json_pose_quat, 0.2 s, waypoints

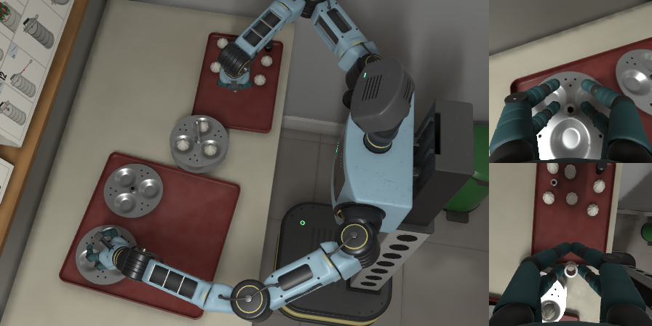R 432 -270 938, 3 -34 -94, -100 -9 1, 0, tips 19 -6 130, 19 7 131, -19 17 131, -19 -16 131. L 729 248 817, 65 -36 -67, -48 -88 0, 28, tips 19 22 131, 19 -22 131, -19 -23 131, -19 23 131. Base. Camera 305 699 2390, 4 -44 -90, -99 -14 3
{"right": {"position": [0.432, -0.270, 0.938], "rotation": [0.119, 0.729, -0.663, 0.126], "gripper": 0.000, "thumb": [0.019, -0.006, 0.130], "index": [0.019, 0.007, 0.131], "middle": [-0.019, 0.017, 0.131], "ring": [-0.019, -0.016, 0.131]}, "left": {"position": [0.729, 0.248, 0.817], "rotation": [0.100, 0.886, -0.227, 0.392], "gripper": 0.028, "thumb": [0.019, 0.022, 0.131], "index": [0.019, -0.022, 0.131], "middle": [-0.019, -0.023, 0.131], "ring": [-0.019, 0.023, 0.131]}, "base": [0.000, 0.000, 0.000]}

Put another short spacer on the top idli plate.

{"right": {"position": [0.472, -0.224, 0.963], "rotation": [0.074, 0.900, -0.401, 0.156], "thumb": [0.019, -0.004, 0.129], "index": [0.019, 0.003, 0.129], "middle": [-0.019, 0.013, 0.130], "ring": [-0.019, -0.012, 0.130]}, "left": {"position": [0.729, 0.247, 0.817], "middle": [-0.019, -0.024, 0.132], "ring": [-0.019, 0.022, 0.131]}}
